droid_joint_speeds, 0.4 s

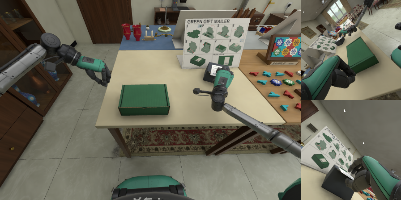R joints 28 53 -42 92 127 58 -70, 630 -411 881, 76 -40 -51, 45 -23 86, 21, tips 15 30 124, 21 65 125, 4 67 125, -13 66 121, -28 68 109. L joints 66 49 -52 82 106 -77 -61, 542 187 922, 1 -12 -99, -10 99 -12, 0, tips 14 -40 124, 22 -49 125, 5 -49 125, -13 -51 122, -27 -53 109. Torso joints 236. Base. Head -3 43. Camera 140 -4 1282, 63 -4 -77, -5 -100 1

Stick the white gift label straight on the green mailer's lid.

[0.00, 0.01, 0.00, 0.01, 0.01, 0.00, 0.00, 0.83, 0.000, 0.001, 0.001, 0.000, -0.003, 0.000, 0.000, -0.003, -0.001, 0.000, -0.009, 0.000, 0.000, -0.007, 0.000, 0.00, 0.00, 0.00, 0.00, 0.00, 0.00, 0.00, 1.00, 0.000, 0.000, 0.000, 0.000, 0.000, 0.000, 0.000, 0.000, 0.000, 0.000, 0.000, 0.000, 0.000, 0.000, 0.000, 0.000, 0.000, 0.000, 0.000, 0.00, 0.00]
